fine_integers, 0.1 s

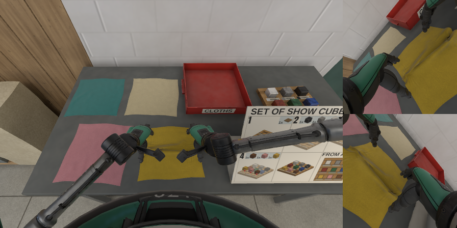R 337 -90 49, 1 -1 -100, 96 27 0, 96, tips 15 -13 123, 21 106 124, 4 106 125, -13 107 122, -28 105 102. L 334 97 48, -1 1 -100, -97 23 1, 96, tips 15 12 123, 21 -104 125, 4 -106 125, -12 -106 122, -29 -105 102. Base. Head 0 54. Camera 79 0 620, 58 0 -82, 0 -100 0
33668,-9029,4894,18896,24941,-56,9600,1527,-1287,12262,2091,10571,12396,360,10591,12515,-1254,10712,12167,-2840,10458,10201,33445,9690,4763,19504,-24622,-182,9600,1503,1226,12286,2105,-10406,12479,377,-10639,12538,-1245,-10638,12189,-2861,-10457,10213,0,0,0,-7,9416

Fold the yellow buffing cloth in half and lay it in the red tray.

33675,-9029,4765,18895,24941,-55,9278,1526,-287,12462,2091,9671,12496,360,10091,12515,-1254,10212,12167,-2840,10164,10404,33444,9690,4763,19503,-24623,-182,9242,1503,226,12486,2105,-10006,12579,377,-10239,12538,-1245,-10238,12189,-2761,-10157,10413,3,-2,0,-36,9403
